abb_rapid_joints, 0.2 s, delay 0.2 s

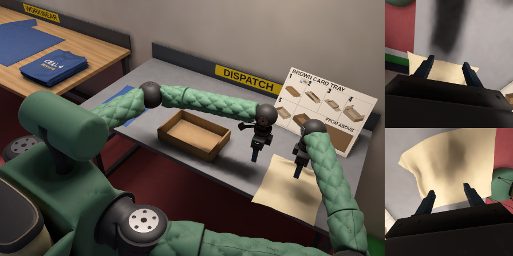R joints 81 69 -76 103 88 -96 -59, 739 -496 108, 0 0 -100, -100 -5 0, 69. L joints 88 -3 -84 80 86 -96 -1, 718 -318 114, 0 1 -100, 99 11 0, 69. Torso joints 548. Base. Camera -216 -585 1054, 64 41 -65, 55 -83 2
T_ROB_R: MoveAbsJ [81.5,69.1,-76.2,103.3,87.9,-96.1,-59.4], vmax, fine, tool0;
T_ROB_R: g_MoveTo 68.8;
T_ROB_L: MoveAbsJ [88.0,-3.2,-83.8,79.8,86.4,-95.8,-1.0], vmax, fine, tool0;
T_ROB_L: g_MoveTo 69.0;
Set_torso [547.9];
Set_base [0.0,0.0,0.0];

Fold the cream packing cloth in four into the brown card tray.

T_ROB_R: MoveAbsJ [79.3,71.9,-76.7,100.2,86.8,-93.0,-67.7], vmax, fine, tool0;
T_ROB_L: MoveAbsJ [86.2,-9.0,-85.5,72.4,84.6,-93.3,-2.7], vmax, fine, tool0;
Set_torso [554.0];
Set_base [0.0,-0.1,0.0];
